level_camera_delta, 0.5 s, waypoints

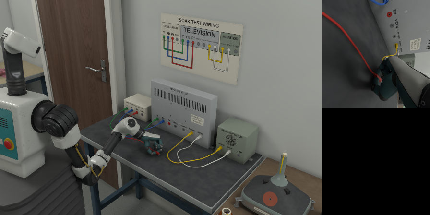R -19 922 1314, 34 85 -41, 81 -4 59, 0, tips 17 36 105, 18 58 107, 7 44 68, -10 40 61, -21 40 55. Base. Camera 1703, 0 44 90, 100 0 0

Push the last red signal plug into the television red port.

R501504497472501480500t503520487i505478485m500500497r500501496l500501497 B500500500
